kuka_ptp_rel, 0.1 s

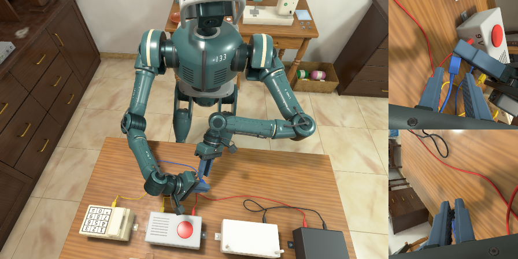R joints 58 11 -46 63 -87 84 6, 528 40 100, -21 76 -62, 42 -50 -76, 7. L joints 72 29 -84 121 -150 84 139, 478 29 117, 69 -17 -70, 49 -59 64, 27. Torso joints 350. Base. Camera 790 42 888, -55 -8 -83, -10 99 -2

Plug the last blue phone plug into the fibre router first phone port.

R: PTP_REL {A1 0.01, A2 0.03, A3 0.02, A4 0.05, A5 0.02, A6 0.02, A7 0.04}
R: GRIP(0.0)
L: PTP_REL {A1 0.58, A2 -0.41, A3 -1.23, A4 -1.32, A5 -0.12, A6 -1.27, A7 0.48}
